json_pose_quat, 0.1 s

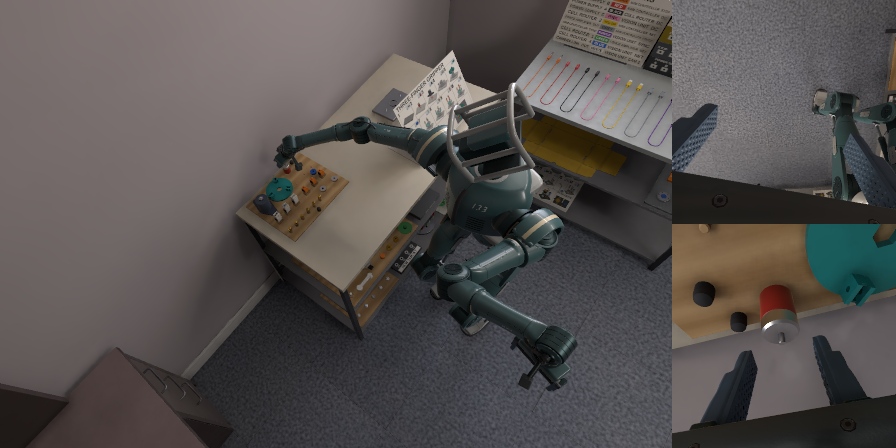R 449 -776 83, 15 -48 -86, 96 29 1, 50. L 314 475 379, 0 0 -100, 0 -100 0, 110. Base. Camera 710 499 1548, -16 -50 -85, -83 53 -15
{"right": {"position": [0.449, -0.776, 0.083], "rotation": [0.211, 0.576, 0.775, -0.152], "gripper": 0.050}, "left": {"position": [0.314, 0.475, 0.379], "rotation": [0.000, 1.000, 0.000, 0.000], "gripper": 0.110}, "base": [0.000, 0.000, 0.000]}

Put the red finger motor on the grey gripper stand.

{"right": {"position": [0.448, -0.776, 0.059], "rotation": [0.213, 0.575, 0.774, -0.155]}}
